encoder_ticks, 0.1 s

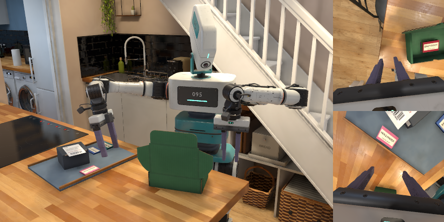R joints 105 56 -95 87 -72 89 -61, 508 -294 1044, 4 22 -97, -100 -4 -5, 98. L joints 105 44 -90 96 102 -99 54, 473 217 1061, 0 0 -100, 2 -100 0, 36. Torso joints 380. Base. Camera 1602 373 1608, -90 -33 -30, -34 94 -2
3247,2685,962,3038,1228,3063,1352,98,3246,2546,1025,3138,3210,918,2662,36,380,0,0,2048

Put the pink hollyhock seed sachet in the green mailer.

3239,2704,961,2939,1220,3069,1403,98,3246,2546,1025,3138,3210,918,2662,36,380,0,0,2048
